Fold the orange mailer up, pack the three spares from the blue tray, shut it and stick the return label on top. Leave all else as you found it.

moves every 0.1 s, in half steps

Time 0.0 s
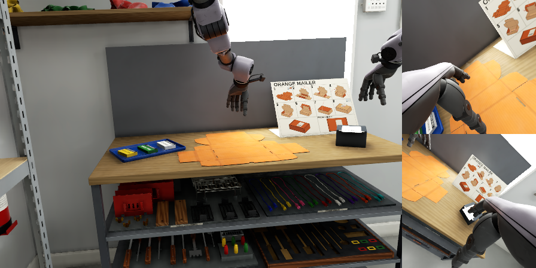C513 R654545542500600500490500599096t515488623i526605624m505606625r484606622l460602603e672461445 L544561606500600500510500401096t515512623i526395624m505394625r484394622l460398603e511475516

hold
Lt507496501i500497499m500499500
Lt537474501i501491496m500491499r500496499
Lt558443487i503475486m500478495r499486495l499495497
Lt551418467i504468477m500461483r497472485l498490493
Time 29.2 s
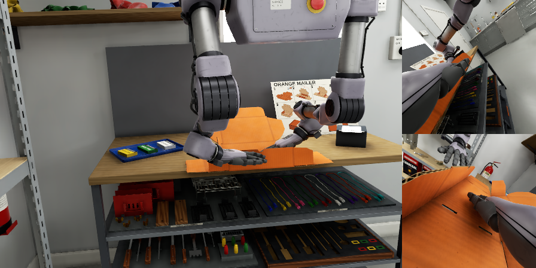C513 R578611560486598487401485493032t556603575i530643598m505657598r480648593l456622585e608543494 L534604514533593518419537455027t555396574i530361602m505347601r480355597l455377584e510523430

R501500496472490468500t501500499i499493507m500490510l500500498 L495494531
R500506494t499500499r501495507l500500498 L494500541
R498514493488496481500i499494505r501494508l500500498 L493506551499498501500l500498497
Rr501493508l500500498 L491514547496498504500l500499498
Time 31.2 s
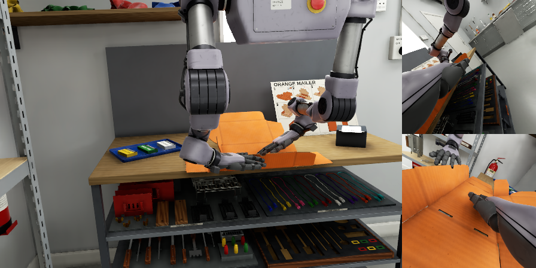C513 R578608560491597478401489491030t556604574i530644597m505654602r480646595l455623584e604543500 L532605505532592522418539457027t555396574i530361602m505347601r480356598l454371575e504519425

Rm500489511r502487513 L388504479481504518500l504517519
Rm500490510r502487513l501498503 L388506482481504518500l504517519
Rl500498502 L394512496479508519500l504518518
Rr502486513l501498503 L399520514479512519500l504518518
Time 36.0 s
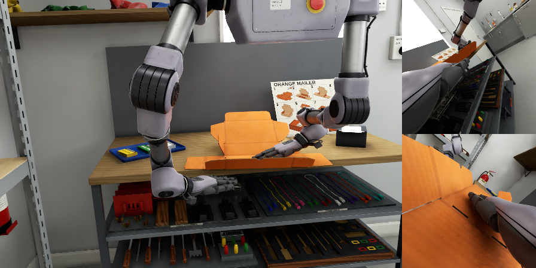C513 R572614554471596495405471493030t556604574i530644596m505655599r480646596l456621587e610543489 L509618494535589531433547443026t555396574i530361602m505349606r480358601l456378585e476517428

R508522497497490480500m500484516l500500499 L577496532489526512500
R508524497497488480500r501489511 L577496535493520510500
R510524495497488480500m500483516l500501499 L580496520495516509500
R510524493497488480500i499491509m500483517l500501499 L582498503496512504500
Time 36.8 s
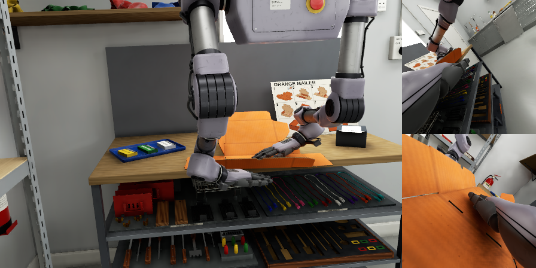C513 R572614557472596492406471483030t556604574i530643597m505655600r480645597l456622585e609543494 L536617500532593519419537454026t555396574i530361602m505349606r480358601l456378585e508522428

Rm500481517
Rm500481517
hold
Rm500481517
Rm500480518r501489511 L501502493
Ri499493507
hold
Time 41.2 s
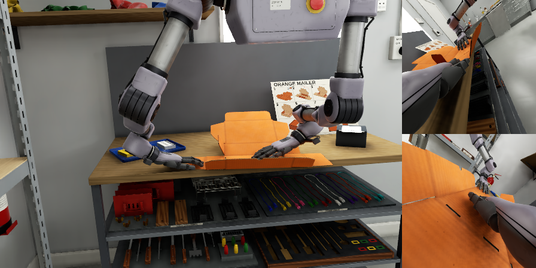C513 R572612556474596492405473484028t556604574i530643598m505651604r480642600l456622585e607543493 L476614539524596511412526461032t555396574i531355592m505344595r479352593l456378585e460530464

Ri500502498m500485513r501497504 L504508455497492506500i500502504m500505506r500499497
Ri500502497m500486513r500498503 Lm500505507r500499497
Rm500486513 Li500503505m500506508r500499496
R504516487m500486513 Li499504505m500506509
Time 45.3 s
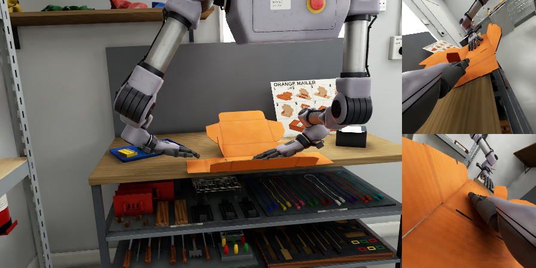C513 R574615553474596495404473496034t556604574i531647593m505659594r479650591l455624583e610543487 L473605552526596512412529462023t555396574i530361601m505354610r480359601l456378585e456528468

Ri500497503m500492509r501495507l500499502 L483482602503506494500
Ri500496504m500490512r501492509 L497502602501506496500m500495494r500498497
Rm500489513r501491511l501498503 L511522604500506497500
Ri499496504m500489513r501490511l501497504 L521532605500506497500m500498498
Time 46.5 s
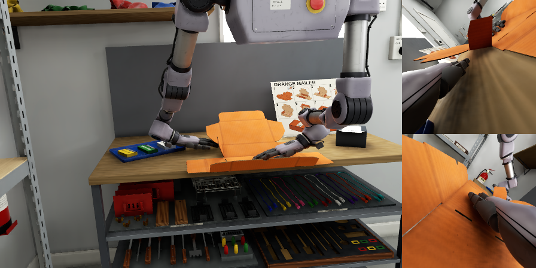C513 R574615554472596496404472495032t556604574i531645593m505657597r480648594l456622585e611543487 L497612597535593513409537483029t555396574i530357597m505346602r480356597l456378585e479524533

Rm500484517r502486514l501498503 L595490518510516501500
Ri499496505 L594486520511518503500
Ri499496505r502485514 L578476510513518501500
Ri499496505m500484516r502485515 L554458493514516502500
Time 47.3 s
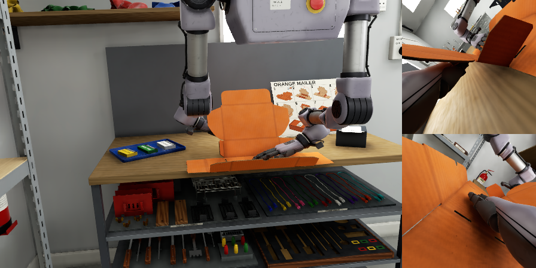C513 R574614554471596496404471495030t556604574i530643596m505655600r480646596l456621587e611543487 L522597595533592522406532511029t555396574i530357597m505346602r480356597l456378585e497536517

Rl500500499 L530476448500500508500
Rm500481518 L527480443499496510500t499500500
Rm500481518l500501499 L517486453499496507500t501500500
Rm500480518 L508494477499498504500t502500500
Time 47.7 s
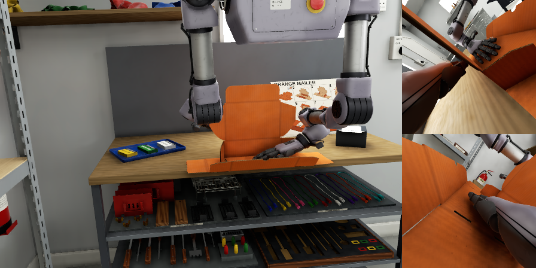C513 R573614554471596495404471495030t556604574i530643597m505655600r480645597l456621586e611543487 L526593585527594522404526509028t551395574i530357597m505346602r480356597l456378585e504541503

L500502506497496503500
Rr502484515 L495508526496494504500
Rm500480518 L490514537493492504500t504502500
L488520539492494503500t504502500
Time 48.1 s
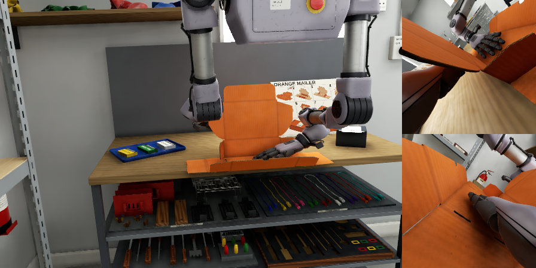C513 R573614554471596495405471495029t556604574i530643597m505654601r480645597l456622586e611543487 L525595591524595519403523503029t555396574i530357597m505346602r480356597l456378585e505540508

Rm500479518 L484524534493494502500
L483528533494496500500t502500500
L460526522492494500500t499499500
Ri500497503m500479518 L424524508490490502500
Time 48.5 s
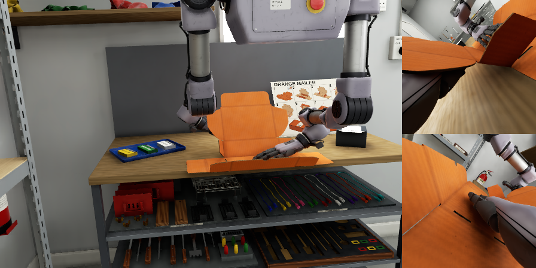C513 R573614554471596495405471495029t556604574i530643598m505654601r480645598l456622586e611543487 L518601597522596514403523498030t557397574i530357597m505346602r480356597l456378585e500536518

L397522493489486503500
L394520487489486503500t500501500
L400514475490484502500t501500500
Ri500498503 L405506455493482499500t499500500
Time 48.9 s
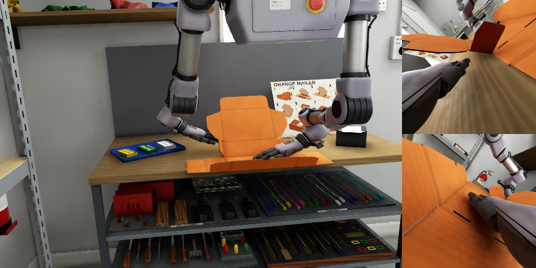C513 R573614554471595496405470495029t556604574i530643598m505654601r480645598l456622586e611543487 L495604594520598510403521485030t557397574i530357597m505346602r480356597l456378585e486535518

Rm500478519r502485514 L415500433494480497500
L417496425496480496500
Ri500498502 L421494423496480496500
Ri500498503 L424494423494480495500
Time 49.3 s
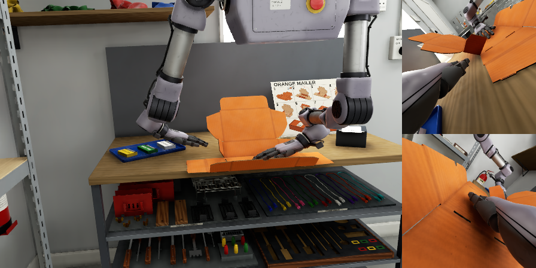C513 R573614554471595495405470495029t556604574i530643597m505654601r480645598l456622586e611543487 L478603578521597509407523470029t555396574i530357597m505346602r480356597l456378585e471536500

Ri500498502r502485513 L438494414497482494500
Ri500498502 L463498408501488493500
L487502394503492491500t501500500
Rm500477519 L503504392503496491500
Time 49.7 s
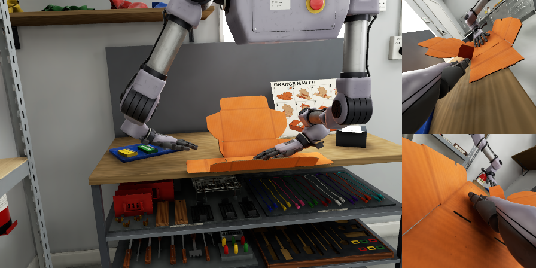C513 R573614554471595495405470495029t556604574i530643597m505654601r480644597l456622586e611543487 L471602559525596511412527462029t556396574i530357597m505346602r480356597l456378585e457531479

L511504387503496491500
L511504387504496490500
Ri500498502r502485514 L512506388503496491500
Rm500477519 L514508386501496493500
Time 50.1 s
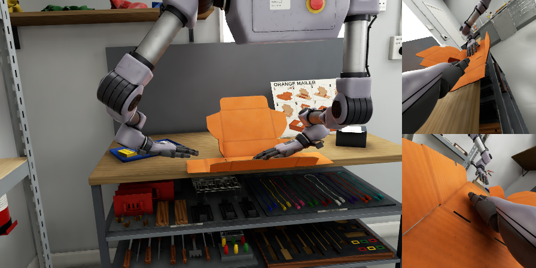C513 R573614554471595496405470495029t556604574i530643597m505654601r480644598l456622586e611543487 L473603535530594514415533460029t556396574i530357597m505346602r480356597l456378585e449521458

L517512389503496494500
Rm500477520 L517514389501494496500
L517516389501494496500
L517516389501494496500
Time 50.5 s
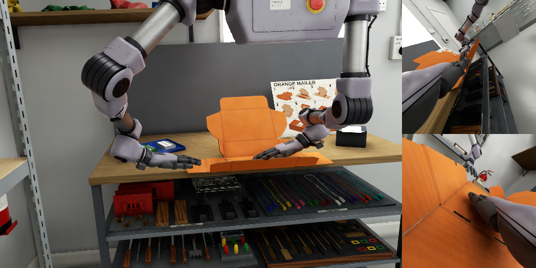C513 R573614554471595496405470495029t556604574i530643597m505654601r480645598l456622586e611543487 L477606512532593517417536457029t556396574i530357597m505346602r480356597l456378585e446510445

L535520404501494496500
Rm500476520 L566526430501494496500
L591530454501492496500
L598530463500492497500
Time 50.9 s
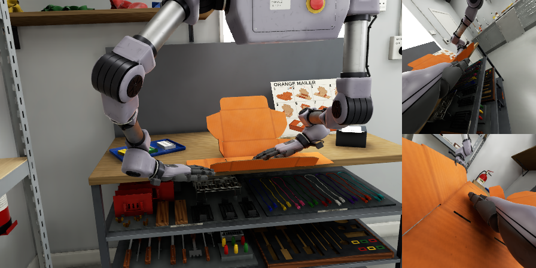C513 R573614554471595496405470495029t556604574i530643597m505654601r480644598l456622586e611543487 L491611498533592521421539453029t556396574i530357597m505346602r480356597l456378585e455510434

Rr502485513 L601528472500494497500
Rm500476520r502486513 L599520483
L593512494
L589508502499504501500
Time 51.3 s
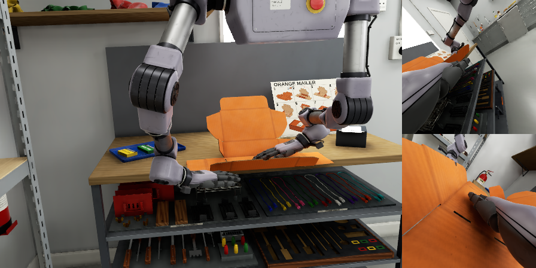C513 R573614554471596496405470495029t556604574i530643597m505654601r480644598l456622586e611543487 L512615495534592521422540452029t556396574i530357597m505346602r480356597l456378585e476516427

Rm500475520 L587504507499506501500
Ri500499501 L589502510499506501500
L589502510497506503500
L588502509
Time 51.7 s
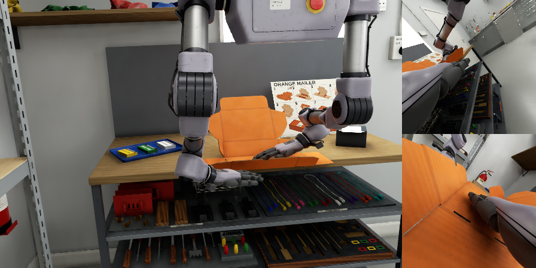C513 R573614554471595496405470495029t556604574i530643597m505654601r480644598l456622586e611543487 L530616498533593519419538455029t556396574i530357597m505346602r480356597l456378585e498521426

L564502505499504501500
L531500502
hold
hold
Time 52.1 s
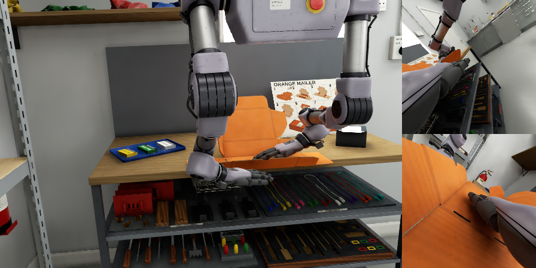C513 R573614554471596496405471495029t556604574i530643597m505654601r480645598l456622586e611543487 L536616499533593518418537456029t556396574i530357597m505346602r480356597l456378585e508521428

hold
Rm500474521
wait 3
R511524488494500475500i500499502r502486513 L499482507
R514520488492502471500 L496464516
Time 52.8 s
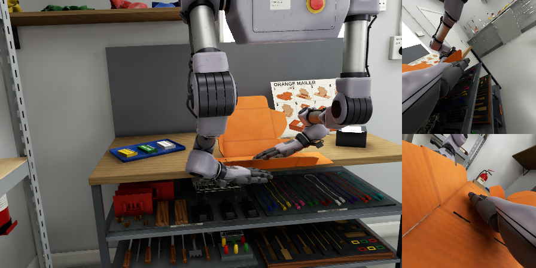C513 R573613554472596495404472495029t556604574i530643597m505654601r480645598l456622586e611543487 L536613500533593518418537456029t556396574i530357597m505346602r480356597l456378585e508521427

R512518487491502469500 L498462523
R514518488491502469500i500497503 L499466530
R514520488i500496503 L498470537
Ri500497502r502486513 L498474540
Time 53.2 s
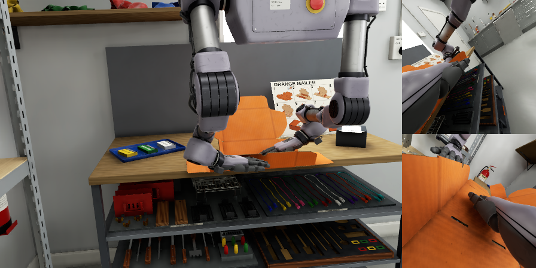C513 R574612553477597493403477497028t556604574i530642599m505654602r480644598l456622586e608542486 L535607507533593518418537456029t556396574i530357597m505346602r480356597l456379587e510521427

Ri500500499m500474521 L500478541
Ri499500500r502487513 L498482545l500498498
L497488547
Ri500499501m500473522 L498494545l500498497
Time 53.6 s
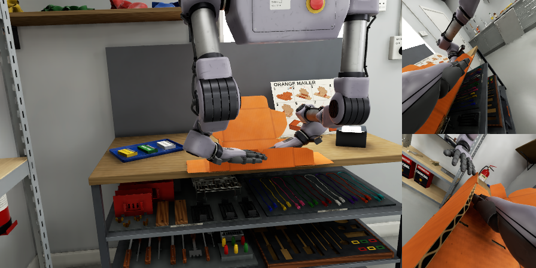C513 R574612553477597493403477497029t556604574i530642598m505654601r480645598l456622586e608542486 L534603516533593518418537456029t556396574i530357597m505346602r480356597l456378586e511525432

Rr502487512 L501498528
Ri500500501r502488512 L502500504
Ri500500501 L503500473l500499500
Ri500501500r502487512 L506502447l500499500
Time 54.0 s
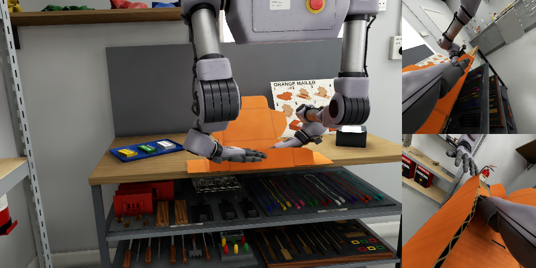C513 R574612553477597493403477497029t556604574i530643598m505654601r480645597l456622586e608542486 L534603516533593518418538456029t556396574i530357597m505346602r480356597l455376583e511525433

Ri500501499r501488511 L507512435
Ri500500499 L507522438
Ri500502498r502487512 L505534445l500502502
Ri500501499 L506540453l500501501
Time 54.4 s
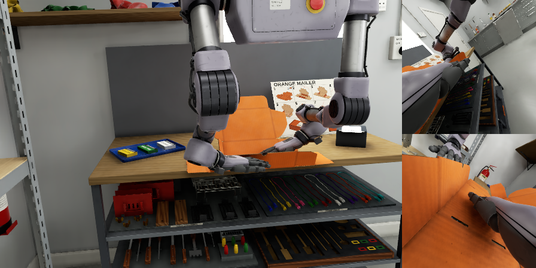C513 R574612553477597493403477497029t556604574i530643598m505654601r480645597l456622586e608542486 L535608503533593518418537456029t556396574i530357597m505346602r480356597l456378585e509520427

Ri500501498m500472522 L505528472
Ri500502496
hold
Ri500500499
L501500496
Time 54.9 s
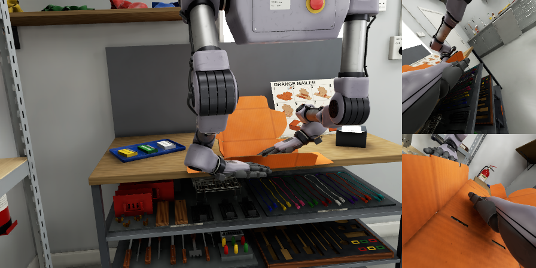C513 R574612553477597493403477497029t556604574i530642599m505654602r480645598l456622586e608542486 L535610501533593518418537456029t556396574i530357597m505346602r480356597l456378585e509520426

Ri500501499
Ri500501498m500472522 L479496494497500503500
Ri500501497 L440488488495502509500
Ri500500499 L409482483493504513500
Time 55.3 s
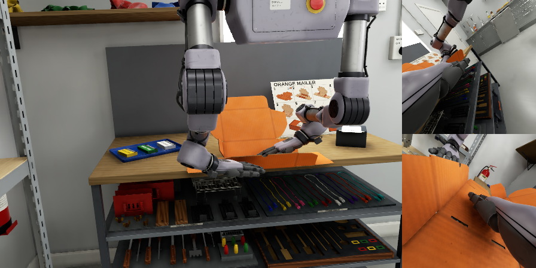C513 R574612553477597493403477497029t556604574i530643597m505654602r480644598l456622586e608542486 L527609500529594515417533456029t556396574i530357597m505346602r480356597l456378585e503519425

L400480483493504513500
L402484493492506514500
L410492508493512516500
L419500533493520516500
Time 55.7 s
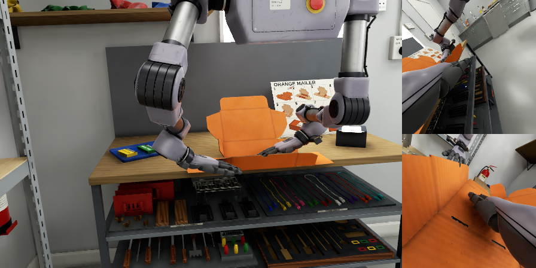C513 R574612553477597493403477497029t556604574i530643597m505654602r480644598l456622586e608542486 L506606500520598509411521461029t556396574i530357597m505346602r480356597l456378585e480515424

Rm500471522 L424504555493524516500
L443502572496524513500
L461494587499524507500
L484484595499524501500
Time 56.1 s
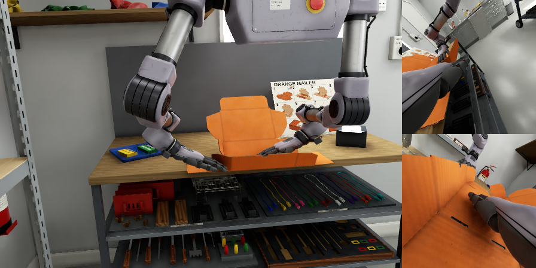C513 R574612553477597493403477497029t556604574i530643597m505653602r480644598l456622586e608542486 L494606516513599504404514477029t556396574i530357597m505346602r480356597l456378586e470523439

Rr502488511 L501478598499524501500
L524476594500524500500
L546476588500524500500
L560484573497526500500
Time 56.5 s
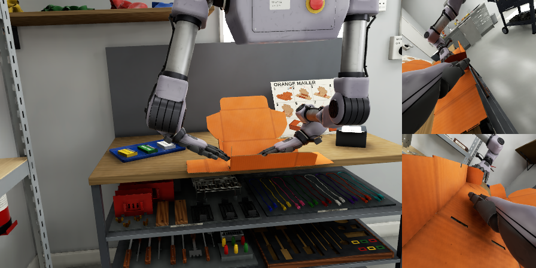C513 R574612553477597493403477497029t556604574i530643597m505653602r480644598l456622586e608542486 L499600536513599501401513496029t556396574i530357597m505348603r480356597l456378585e478536458

L565498550493530499500
Rm500472522r501489511 L563510526489532500500m500499498
L560518510487534502500m500499498
L545518496489526500500i500499499m500500499
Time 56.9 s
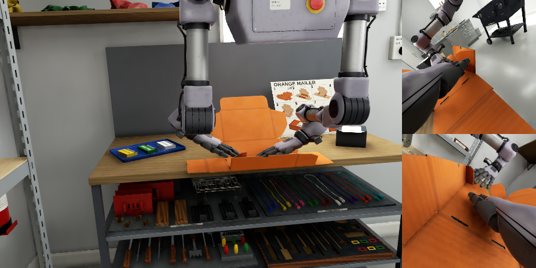C513 R574612553477597493403477497029t556604574i530643597m505654601r480645597l456622586e608542486 L511603541512599491403514518029t556396574i530357597m505346601r480356597l456378585e498543476

Rm500472522 L522510494494514500500m500500501
L499486499501498501500i500499498m500500501
L485454505508486500500i500501500
L472438504511478497500
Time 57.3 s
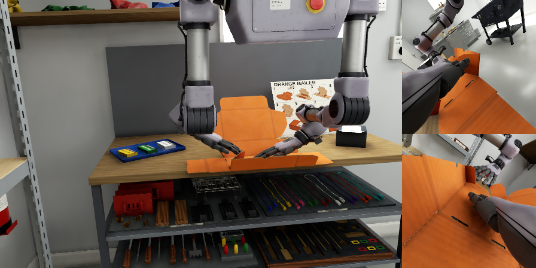C513 R574612553478597493403477497029t556604574i530643597m505654601r480645597l456622586e608542486 L510597543512599494402513515029t556396574i530357597m505346602r480356597l456378585e499543477

L462442497510474495500
L451454484508472494500
Rm500471523 L444470469504472493500
L438478458503470491500
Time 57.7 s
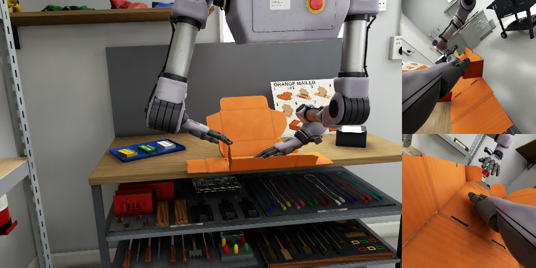C513 R574612553477597493403477497029t556604574i530643597m505654601r480645597l456622586e608542486 L499588539517599501401517496029t556396574i530357597m505346602r480356597l456378585e477537463

L438480455501470490500
L451484465500476492500
L477494484500488497500
Rm500471522
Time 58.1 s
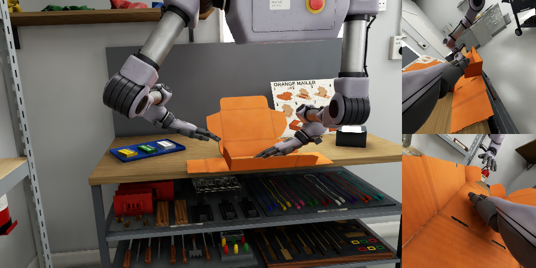C513 R574612553477597493403477497029t556604574i530643597m505654602r480645598l456622586e609542486 L491585534520598504404520482029t556396574i530357597m505346602r480356597l456378585e454522453

hold
hold
L498520468503486494500
L493540441504472490500
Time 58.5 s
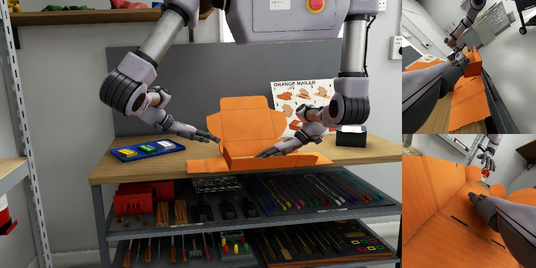C513 R574612553477597493403477496029t556604574i530643597m505654602r480645598l456622586e608542485 L490588530522597506406523476029t556396574i530357597m505346602r480356597l456378585e453520450

L489550424505466489500
L491550428505464489500
Rr501489510 L492548429505466489500
L495548432505466489500
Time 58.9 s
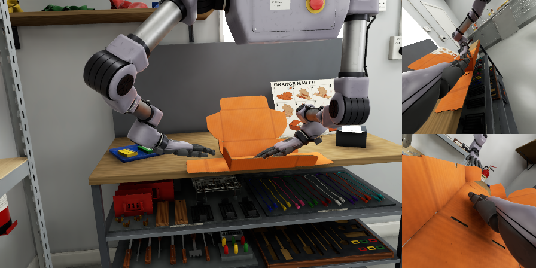C513 R574612553477597493403477497029t556604574i530643597m505653602r480644598l456622586e608542486 L488598516527595517417532454029t556396574i530357597m505346602r480356597l456378585e450509439

L497548434504466490500
L501550435505466489500
L517552450511472486500
L534556464516476483500
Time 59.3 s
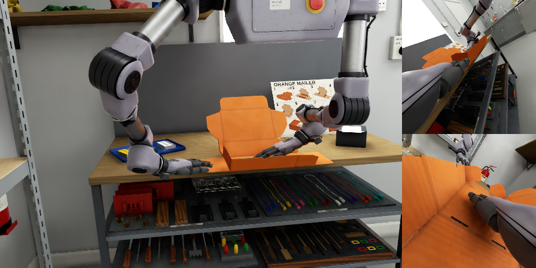C513 R574612553477597493403477497029t556604574i530643597m505653602r480644598l456622586e608542486 L490609505531591529433542439029t556396574i530357597m505346602r480356597l456378585e455508432

L546558475519478480500
L545554476518480481500
L529532486511486488500
hold
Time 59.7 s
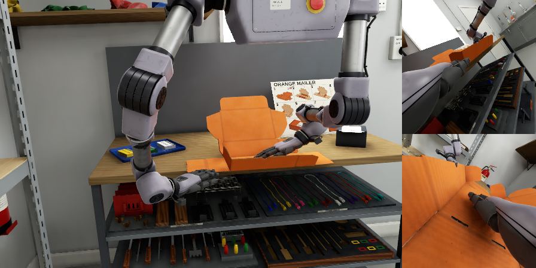C513 R574612553477597493403477497029t556604574i530643597m505654602r480644597l456622586e608542486 L497617502536583543447556436029t556396574i530357597m505346602r480356597l456378585e468518434

hold
L501500496500502500500
hold
hold
Lt510506501
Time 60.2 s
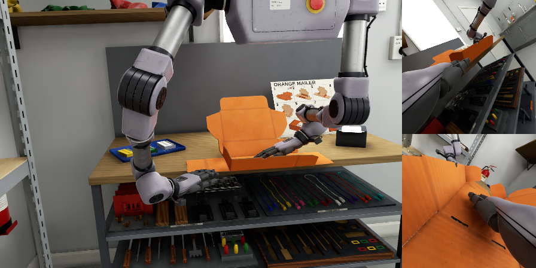C513 R574612553477597493403477497029t556604574i530643597m505654602r480644598l456622586e608542486 L497617502536583543446556437029t556396574i530357597m505346602r480356597l456378585e468518434

Rr501489511 Lt503506503
Lt503506503
Lt503508504
Lt508511505
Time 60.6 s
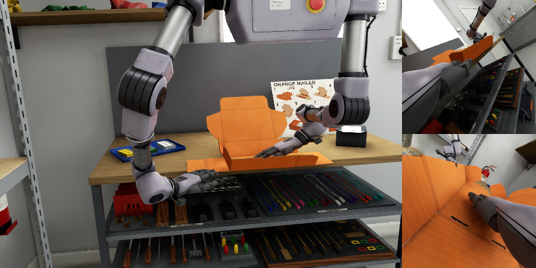C513 R574612553477597493403477497029t556604574i530643597m505654602r480645598l456622586e608542486 L497617502536583543446556437036t561403578i530357597m505346602r480356597l456378585e468518434

Lt510513506
Rr501489511 Lt512516508
Lt511519509
Lt510520509
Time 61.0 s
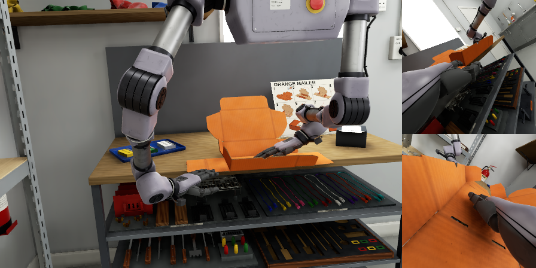C513 R574612553477597493403477497029t556604574i530643597m505654602r480645598l456622586e608542486 L497617502536583543446556437054t574421586i530357597m505346602r480356597l456378585e468518434

Lt507521510
Lt504522510
Lt502522509
L501506499t499522509
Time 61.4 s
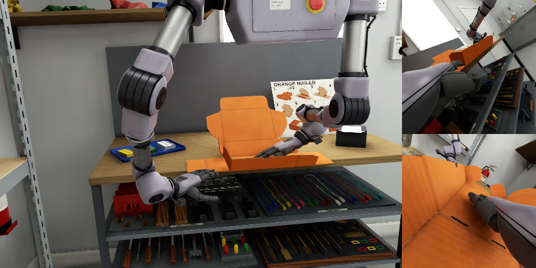C513 R574612553477597493403477497029t556604574i530643597m505654602r480645598l456622586e608542486 L497617502536583543446556437080t580447599i530357597m505346602r480356597l456378585e468518434

L500532508t497523509
L501554523t497518506
Rr501490510 L501548542501500499500
L499526551
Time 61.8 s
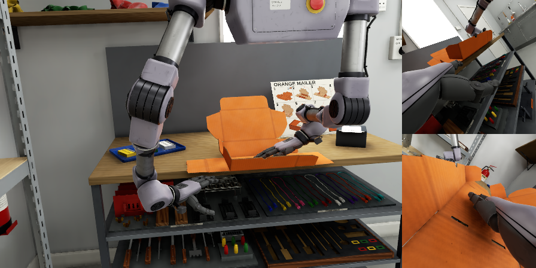C513 R574612553477597493403477497029t556604574i530643597m505654602r480645598l456622586e608542486 L497625507536582543447557437096t577470607i530357597m505346602r480356597l456378585e472526442

L496498548
L494472538500504500500
L491456527500514500500
L491450521499524501500r500500501
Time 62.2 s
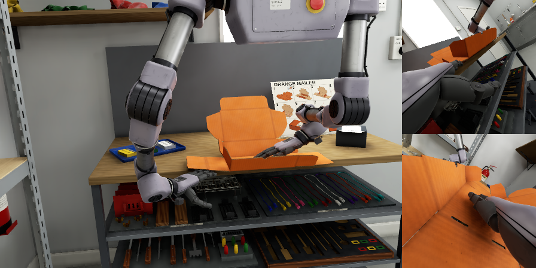C513 R574612553477597493403477497029t556604574i530643597m505654602r480645598l456622586e608542486 L495621516539582542444557440096t577471607i530357597m505347603r480356597l456378585e469526444

L492456520499532501500m500499497r500499500
L495462523497536503500m500496494
L498466526497536503500m500495493
L499468527497538503500m500491488
